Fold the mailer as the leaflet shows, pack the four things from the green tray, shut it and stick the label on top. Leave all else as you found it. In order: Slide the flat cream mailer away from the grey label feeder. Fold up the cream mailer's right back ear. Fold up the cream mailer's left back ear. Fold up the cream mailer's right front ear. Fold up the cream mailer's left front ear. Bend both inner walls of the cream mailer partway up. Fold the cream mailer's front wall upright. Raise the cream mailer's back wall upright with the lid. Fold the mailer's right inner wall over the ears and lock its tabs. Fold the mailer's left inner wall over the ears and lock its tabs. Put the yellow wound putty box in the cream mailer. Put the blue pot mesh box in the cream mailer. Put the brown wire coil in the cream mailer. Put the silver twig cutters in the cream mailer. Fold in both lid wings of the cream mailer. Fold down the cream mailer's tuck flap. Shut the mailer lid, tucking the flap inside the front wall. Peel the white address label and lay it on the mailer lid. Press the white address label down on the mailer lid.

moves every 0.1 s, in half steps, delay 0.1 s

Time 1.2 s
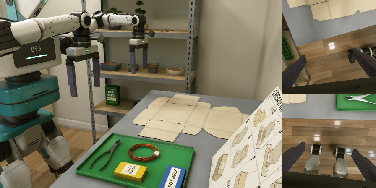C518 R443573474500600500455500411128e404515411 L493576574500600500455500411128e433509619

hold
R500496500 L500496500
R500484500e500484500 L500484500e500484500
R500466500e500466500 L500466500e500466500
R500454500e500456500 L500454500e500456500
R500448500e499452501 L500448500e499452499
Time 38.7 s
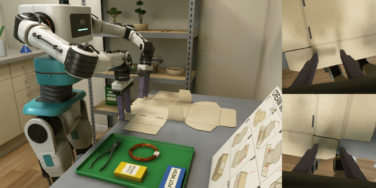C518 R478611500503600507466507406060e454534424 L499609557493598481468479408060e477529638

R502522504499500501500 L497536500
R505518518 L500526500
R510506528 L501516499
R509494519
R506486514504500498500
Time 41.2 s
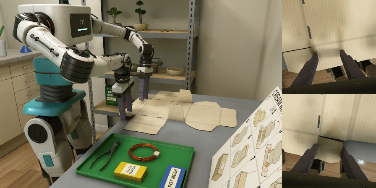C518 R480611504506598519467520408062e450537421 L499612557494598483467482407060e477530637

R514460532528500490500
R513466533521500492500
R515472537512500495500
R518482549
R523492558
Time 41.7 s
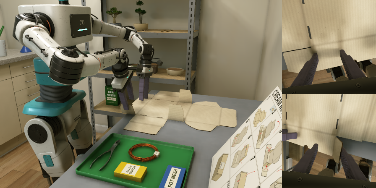C518 R483600513514591539469542414060e446536417 L499612557494598483467482407060e477530637

R524506560
R523524556e532514548
R518542546e522520541
R514550535e510528533 L499510499496500502500
R509542519e502522518 L510492522500500500500
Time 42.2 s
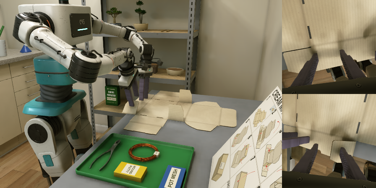C518 R488604528514591539469542415060e456540430 L499612557494598483467482407060e477530637

R505524507 L521476554504502498500
R500500500500500500500 L498506496499500501500
hold
R499500499
hold
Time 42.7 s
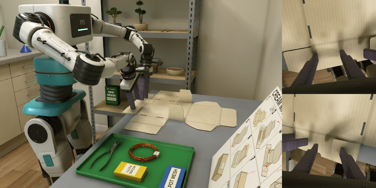C518 R489608530514591539469541414060e457542433 L499612558493599484468483407060e477530637

hold
hold
R503508503 L501482499494502500500
R504516504501500499500 L504466504493504499500
R503516503 L518476540500502497500
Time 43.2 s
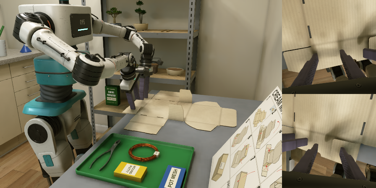C518 R489608530514591539469542414060e456542432 L499610558493598482467481407060e477529638

L531500576511500497500
R503514503501500501500 L536510592515500495500
L534514587515500495500
L524526560512500495500
L511538526
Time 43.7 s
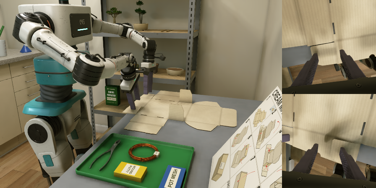C518 R490608530514591539469541414059e457542433 L506609576497599490466490407060e470526646

L501528501503500500500
L497512489
L493504481
L493502475
L495496482e507494495
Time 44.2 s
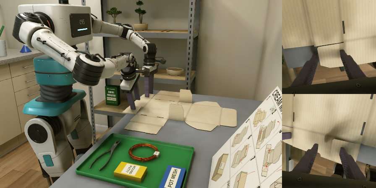C518 R490608530514591539469541414059e457542433 L507614578498600494466494406061e471528644

L495486482493500502500
L493474481489502503500
L493466478485502505500
L490462472481502507507
L488460468476502508500
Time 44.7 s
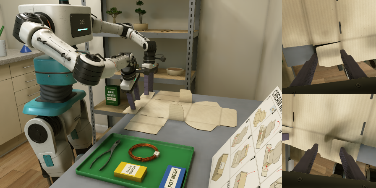C518 R490608530513591539469541414060e457542433 L507609577497600491466491406063e471525645

L487464464476500508500
L490472472479500508500
L506496511492502503500
L519524547504500498500
L516554544512500495500
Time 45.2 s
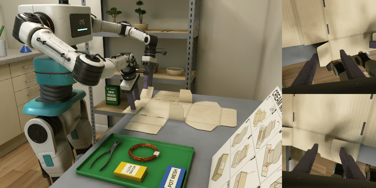C518 R490608530514591539469541414059e457542433 L505601573492597477466476409060e467524649

L511568524515500495500
L505546507511500497500
L503516503
hold
hold
